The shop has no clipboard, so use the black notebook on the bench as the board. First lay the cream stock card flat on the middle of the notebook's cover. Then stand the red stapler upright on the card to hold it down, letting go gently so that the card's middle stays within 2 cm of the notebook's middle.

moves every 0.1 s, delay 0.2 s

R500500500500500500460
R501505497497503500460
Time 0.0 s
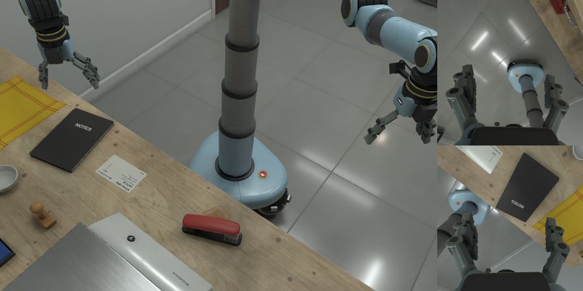C550 R407655434500600500401500486104e378565501 L601656391500600500401500487104e591618468

R502513492492509499460e496531514
R504520488488512498460e497558523 L500499501
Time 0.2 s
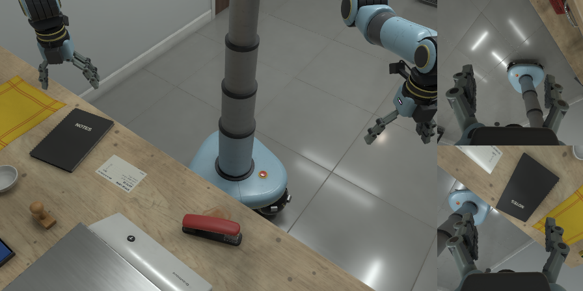C550 R407655434500600499401500487100e379564501 L601656391500600500401500487104e591617468

R506522486487513498460e501562523
R509521484487513498460e507557518
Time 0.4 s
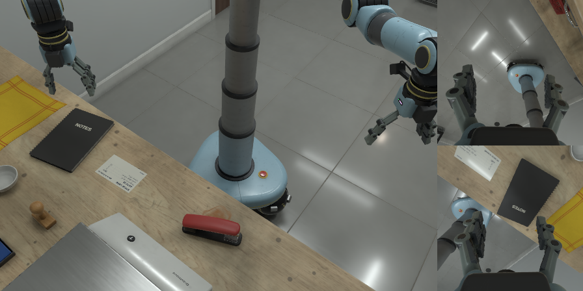C550 R408659432501600492400501495076e378569503 L602656391500600500401500487104e591617467

R512520483487513498460
R513520482487513499460
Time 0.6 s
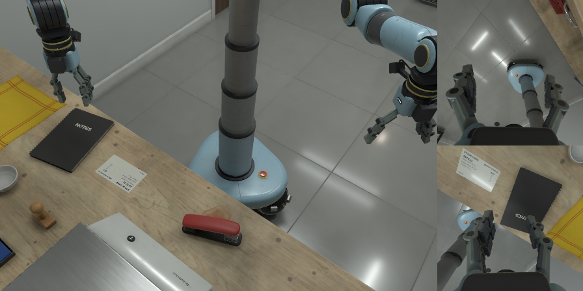C550 R409664429502599483400502504047e378583508 L601656391500600500401500487104e591617468

R513520482487513499500
R512521483487514499500
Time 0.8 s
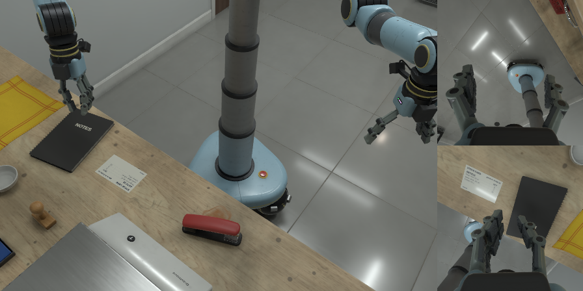C550 R412668425501597474401505514018e380594512 L601656391500600500401500487104e591617468

R512521483487514499500
R512521483488514499500
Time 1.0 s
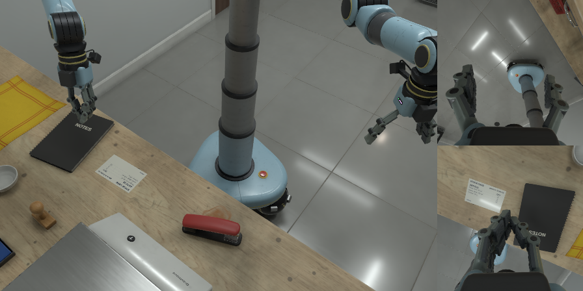C550 R414672421499594465403507523000e385607514 L601656391500600500401500487104e591617468

R511520483488514500500
R510520484489515500500
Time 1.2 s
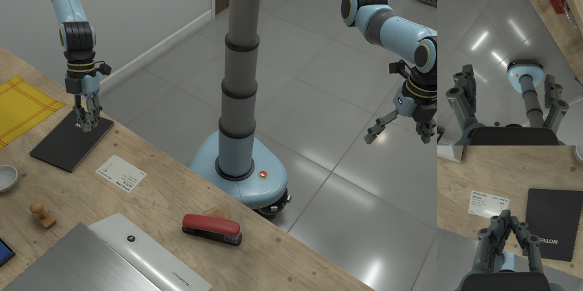C550 R417677417496590457406511532000e391618517 L601656391500600500401500487104e591617468

R509519485489515500500
R509518486489515501500
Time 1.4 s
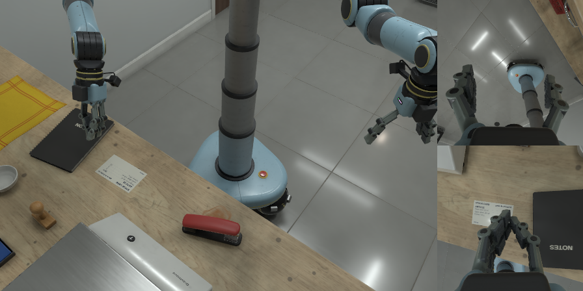C550 R419682414491587451410514541000e399627518 L601656391500600500401500487104e591617468

R509517486490516501500
R510517486490516501500
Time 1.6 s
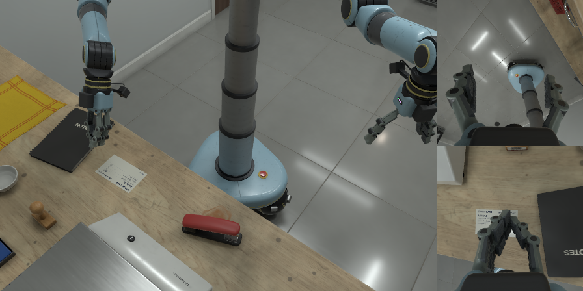C550 R420686410486583446415518549000e407635519 L601656391500600500401500487104e591617468

R511517485490515501500
R513516487490514500500
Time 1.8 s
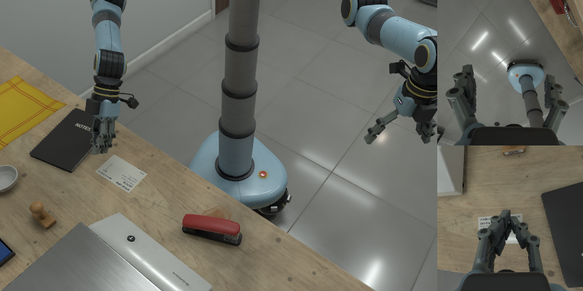C550 R422689407479579442421521558000e416642519 L601656391500600500401500487104e591617468

R516514488490512500500
R513510492493508501500
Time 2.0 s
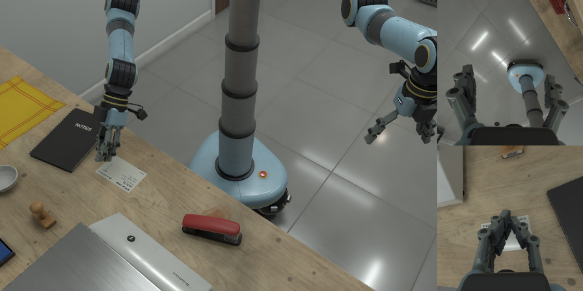C550 R425693404472574439428526564000e426647518 L601656391500600500401500487104e591617468

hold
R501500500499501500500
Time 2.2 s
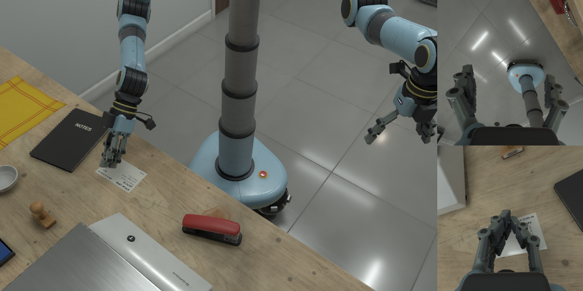C550 R428696401467570437434530568000e435650517 L601656391500600500401500487104e591617468

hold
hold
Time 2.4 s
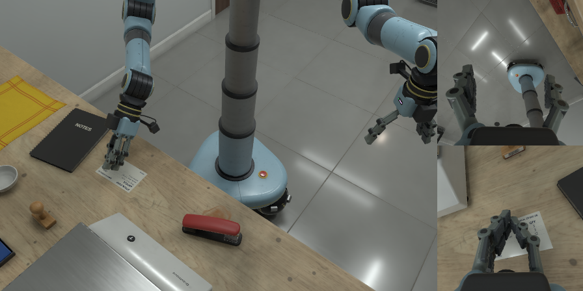C550 R429697401466569437434531569000e438651516 L602656391500600500401500487104e591617468

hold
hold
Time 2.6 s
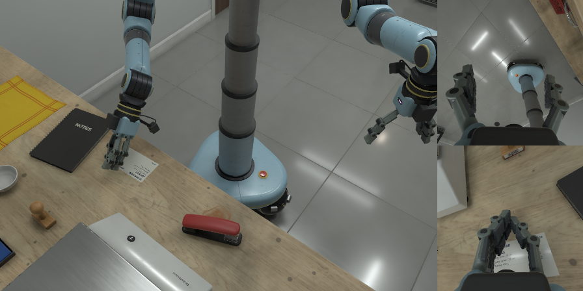C550 R429697401466569436435531569000e438651516 L601656391500600500401500487104e591617468

R511500513
R522501526
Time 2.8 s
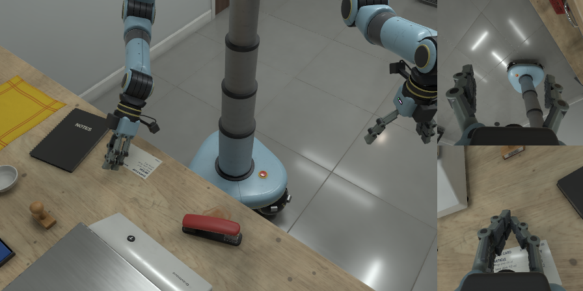C550 R429697401466569436435531569000e438652516 L601656391500600500401500487104e591617468

R526501530
R522501526
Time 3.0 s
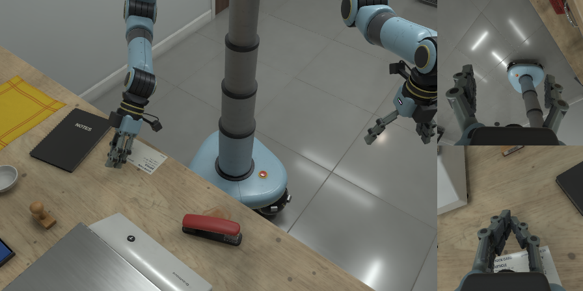C550 R432697404466569437435531569000e439652518 L601656391500600500401500487104e591617468

R513501515
hold
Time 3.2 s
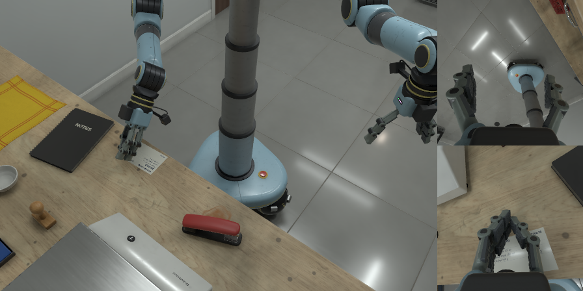C550 R437697411466569436435531569000e444653525 L602656391500600500401500487104e591617468

R500500500
hold
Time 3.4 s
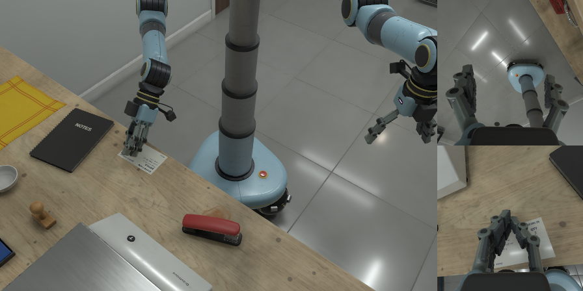C550 R439697413466569436435531569000e447653529 L602656391500600500401500487104e591617468

R501501501
R504508503
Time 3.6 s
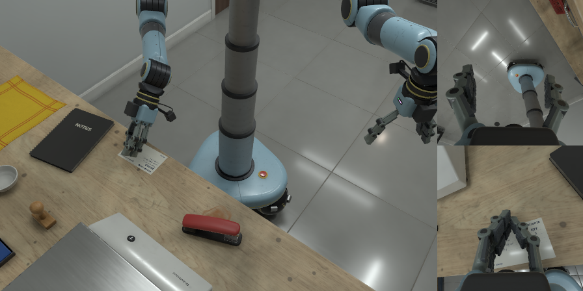C550 R439697413466569436435531569000e447653529 L601656391500600500401500487104e591617468

R506516505
R505518505
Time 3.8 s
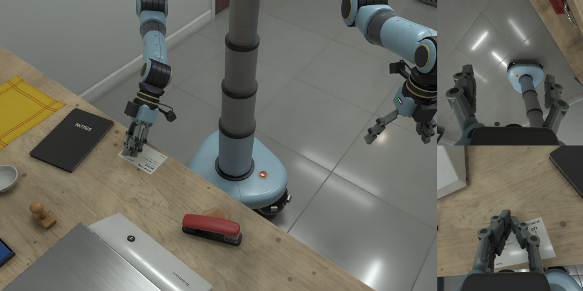C550 R440698413466569436435531569000e447653529 L601656391500600500401500487104e591617468

R503515504
R503509506
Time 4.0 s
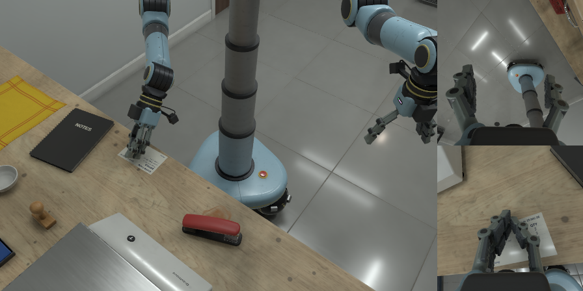C550 R441702414466569437435531569000e449654529 L601656391500600500401500487104e591617468

R505505510
R508505515
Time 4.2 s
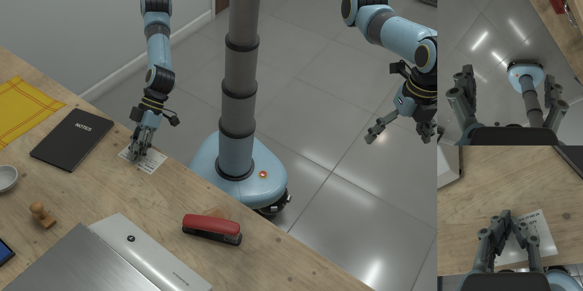C550 R441704415465569436434531569000e450654530 L601656391500600500401500487104e591617468

R509505518
R508505517
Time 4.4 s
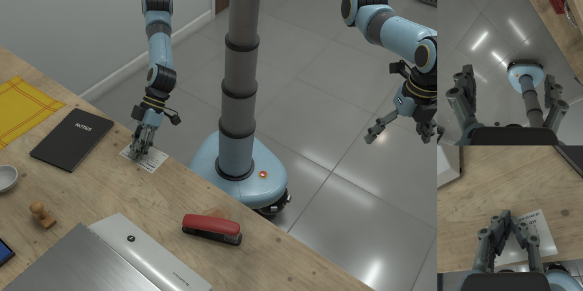C550 R442704416466568436434532569000e451654531 L601656391500600500401500487104e591617468

R506505513
R503505508
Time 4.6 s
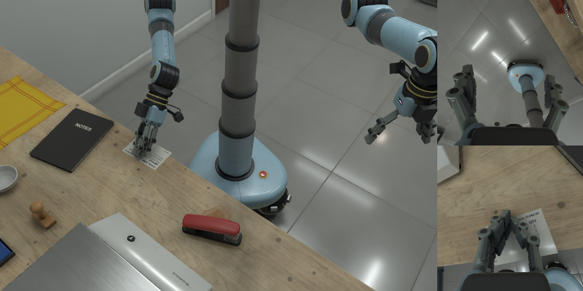C550 R444704420466569436435532569000e452654534 L602656391500600500401500487104e591617468

hold
hold
